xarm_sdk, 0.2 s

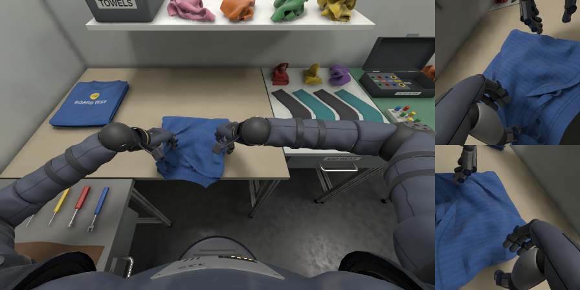R 483 -27 87, 4 2 -100, 86 51 5, 40, tips 15 20 124, 21 74 125, 4 74 125, -13 75 122, -28 77 109. L 458 179 82, 0 0 -100, -88 48 0, 40, tips 15 -20 124, 21 -74 125, 4 -75 125, -13 -75 122, -28 -77 109. Base. Head 0 54. Camera 123 0 597, 58 0 -81, 0 -100 0
right.set_servo_cartesian([482.7, -26.7, 87.2, 177.4, -0.1, 120.5])
right.set_gripper_position(351)
right.move_thumb(15.1, 19.6, 123.9)
right.move_index(21.1, 74.2, 125.0)
right.move_middle(4.1, 74.3, 125.1)
right.move_ring(-12.7, 74.8, 121.6)
right.move_little(-28.0, 76.9, 109.3)
left.set_servo_cartesian([458.2, 179.2, 82.0, 179.7, 0.0, -118.5])
left.set_gripper_position(353)
left.move_thumb(15.0, -19.6, 124.2)
left.move_index(20.8, -74.3, 125.2)
left.move_middle(3.6, -74.7, 125.2)
left.move_ring(-12.5, -74.8, 121.7)
left.move_little(-28.0, -76.9, 109.1)
base.move(0.0, 0.0, 0.0)
head.move(-0.1, 54.4)

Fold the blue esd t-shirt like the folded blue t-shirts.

right.set_servo_cartesian([493.0, -29.7, 87.1, 177.0, 0.2, 121.5])
right.set_gripper_position(350)
right.move_thumb(15.2, 19.4, 123.9)
right.move_index(20.3, 74.1, 125.2)
right.move_middle(4.0, 75.1, 125.1)
right.move_ring(-12.6, 75.2, 121.6)
right.move_little(-27.9, 77.1, 109.3)
left.set_servo_cartesian([462.4, 175.2, 81.8, 179.8, 0.0, -118.5])
left.set_gripper_position(355)
left.move_thumb(15.2, -19.3, 124.2)
left.move_index(20.8, -73.7, 125.5)
left.move_middle(3.6, -74.9, 125.3)
left.move_ring(-12.5, -75.2, 121.6)
left.move_little(-28.0, -77.1, 109.1)
base.move(0.1, 0.0, 0.0)
